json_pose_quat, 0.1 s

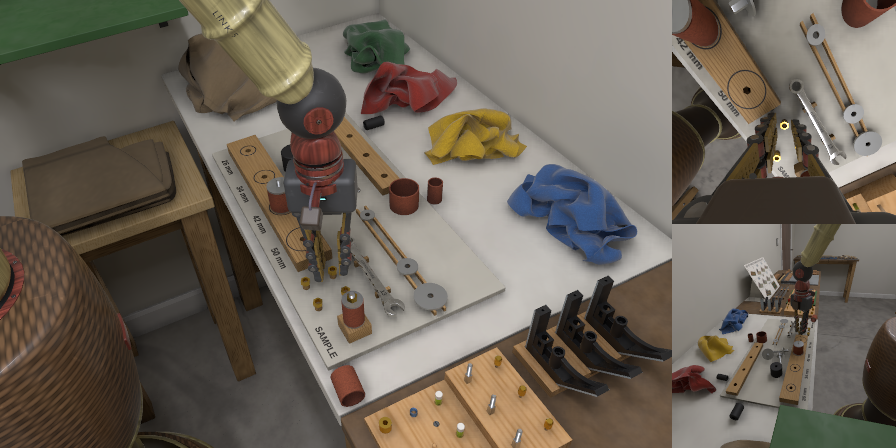R 522 -109 44, 0 0 -100, 86 -50 0, 23. Base. Camera 310 -681 705, 27 67 -69, 90 -43 -7
{"arm": {"position": [0.522, -0.109, 0.044], "rotation": [0.002, 0.867, 0.498, -0.001], "gripper": 0.023}, "base": [0.000, 0.000, 0.000]}

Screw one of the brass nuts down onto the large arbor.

{"arm": {"position": [0.523, -0.109, 0.044], "rotation": [0.003, 0.867, 0.498, 0.000], "gripper": 0.008}}
